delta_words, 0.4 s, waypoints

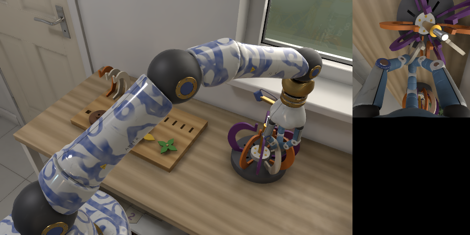R 264 658 601, -4 100 -3, 96 5 26, 0, tips 0 -11 146, 3 6 143, -4 5 144. Base. Camera 816, -1 68 73, 100 2 0

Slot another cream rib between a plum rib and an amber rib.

R right 1 down 7 away 2 tipnear 1 open 11t500520488i485486486m518487484 B500500500
